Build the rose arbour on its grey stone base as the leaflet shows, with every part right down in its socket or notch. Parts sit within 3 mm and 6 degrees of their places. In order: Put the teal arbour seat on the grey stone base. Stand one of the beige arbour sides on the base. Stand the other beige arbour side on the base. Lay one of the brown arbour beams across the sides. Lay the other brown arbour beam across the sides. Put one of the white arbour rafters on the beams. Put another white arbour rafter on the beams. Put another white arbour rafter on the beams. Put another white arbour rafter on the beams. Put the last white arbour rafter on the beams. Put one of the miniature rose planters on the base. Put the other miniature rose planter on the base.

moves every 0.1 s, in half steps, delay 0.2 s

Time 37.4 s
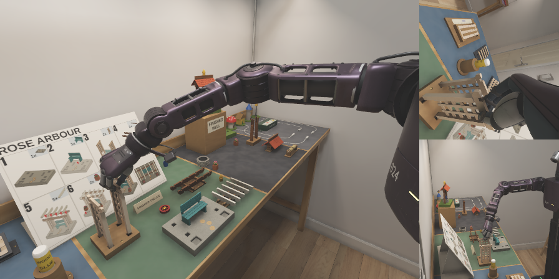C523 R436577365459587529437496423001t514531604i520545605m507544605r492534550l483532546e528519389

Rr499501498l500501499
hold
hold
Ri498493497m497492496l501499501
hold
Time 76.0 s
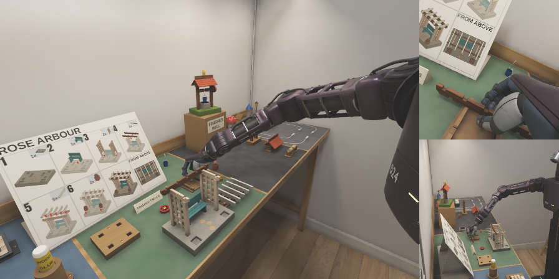C523 R476613428471594480426491567011t513527605i520551606m506551605r492534555l482532550e564541414

Rt500505500i500494500m500495500
Rt500505500i500494500m500495500
Rt500503499i500497499m500498499
Rt501510496i499495497m499496497r500500499l500501499
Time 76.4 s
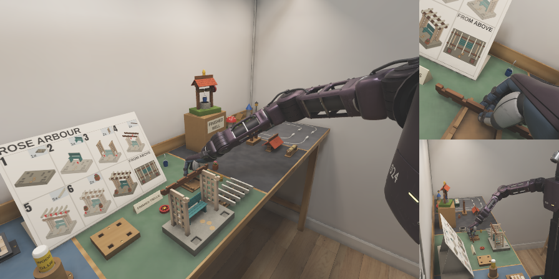C523 R476613428471594480426491567003t513530605i520546606m506546606r492534555l482532550e564541414

Rt502516493i498493496m499494496r500500497l501500498
Rt502518492i498492496m499493496
R501492497t502517493i498491497l501500498
R501484497r500500498l501500498
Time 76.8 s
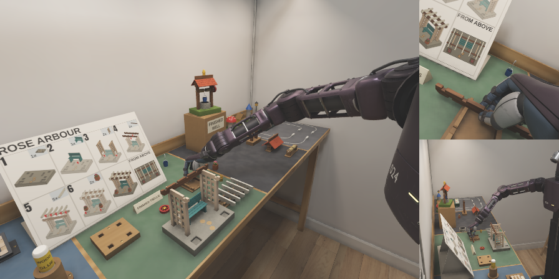C523 R476613428471594480426491567001t513532604i520545605m505546605r492534553l482533548e564541414

R501472497t502516494r500500498
R501464497i497491496r500500498l500500498
R501466497
Rr500500498l500500498
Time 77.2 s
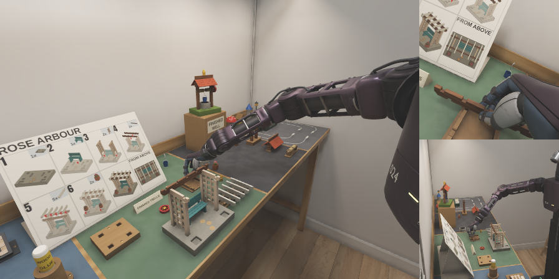C523 R476609428471594480426491567001t513532604i521545606m505546605r492533551l483533546e566539415

hold
hold
Rr500501498l501499501
hold
hold
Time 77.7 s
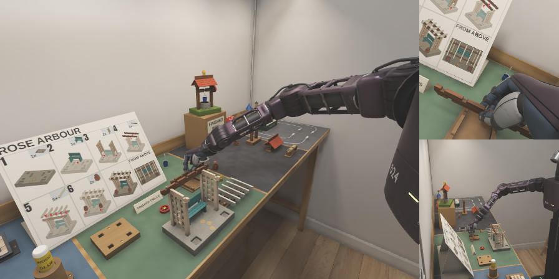C523 R476607428471594480426491567001t512532604i520545605m505546605r492534548l483532545e566537415

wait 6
R500478494
R500458487
R499432466e519466512
R499422443e519462512
R497418420499502498500e512466509
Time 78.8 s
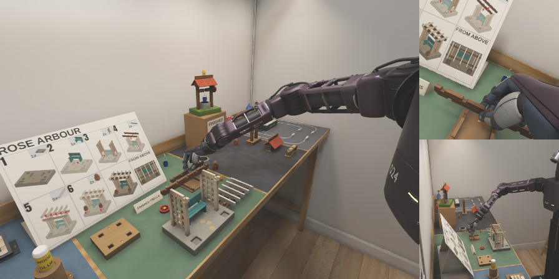C523 R476602427471594480426491567001t512532604i520545605m505546605r492534548l483532545e568534417

R497424408e504472505
R497430399e492476501
R497436395497500499500
R498442391497500497500
